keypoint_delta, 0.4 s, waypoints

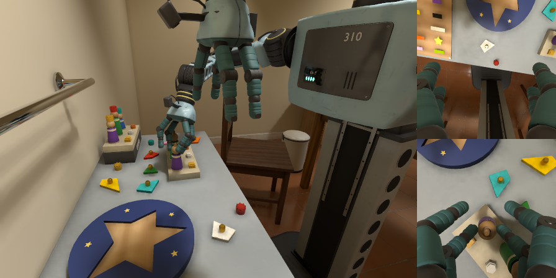R -100 263 557, -22 86 -45, -89 0 45, 44, tips 19 -30 131, 19 30 132, -19 22 134, -19 -20 133. L 22 72 327, 0 100 0, -39 0 92, 112, tips 19 66 131, 19 -66 131, -19 -66 131, -19 66 131. Base. Camera 368, 1 39 92, 100 -2 0

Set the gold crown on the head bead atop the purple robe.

R493455500498501504505500499t500500500i500500500m500509498r500489498 L500500500500500500500500500 B500500500
